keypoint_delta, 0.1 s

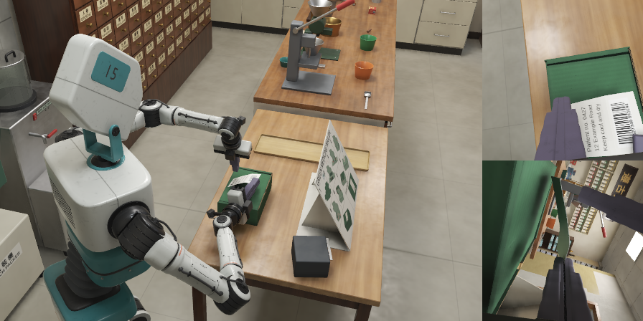R 76 1102 1432, 43 -3 90, -17 -98 5, 0. L 4 1094 1509, 9 91 40, 96 3 -27, 0. Base. Camera 2033, 1 58 82, 100 -2 0

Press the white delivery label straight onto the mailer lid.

R500501500 L500501500 B500500500
